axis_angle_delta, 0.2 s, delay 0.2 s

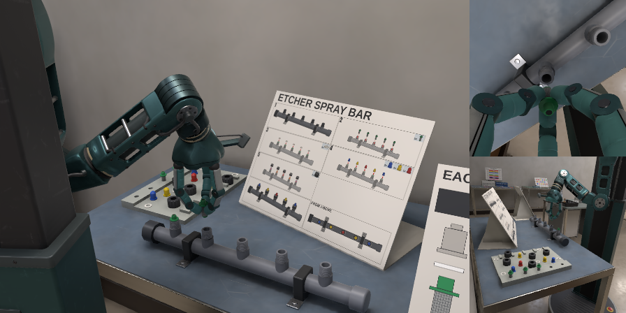R 191 -216 132, -1 0 -100, -100 8 1, 7, tips 0 -12 152, 10 6 152, -10 6 152. Base. Camera -610 -416 556, 92 15 -37, 14 -99 -6

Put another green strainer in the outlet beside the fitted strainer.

position: 0.1 0.0 -2.7; gripper: 0.0; thumb: 0.0 0.5 -0.3; index: -0.8 -0.4 -0.4; middle: 0.8 -0.4 -0.5
base: 0.0 0.0 0.0
